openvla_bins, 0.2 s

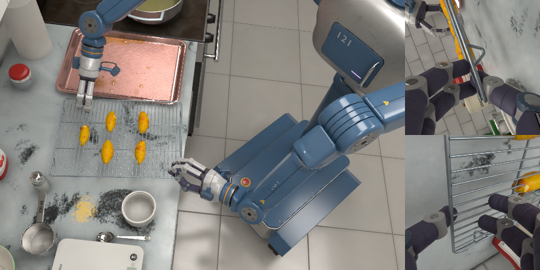R -344 -92 1157, -26 87 42, 17 46 -87, 26, tips 0 -25 146, 12 24 146, -12 13 144. L -74 96 1071, -87 -34 35, -8 80 60, 0, tips 0 6 144, 12 -9 147, -12 -1 144. Camera 1981, 8 -48 -87

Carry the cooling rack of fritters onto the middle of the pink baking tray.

138 108 140 127 144 132 21 128 131 127 128 125 127 128 125 127 127 117 133 130 131 139 0 128 128 128 128 129 127 128 128 128
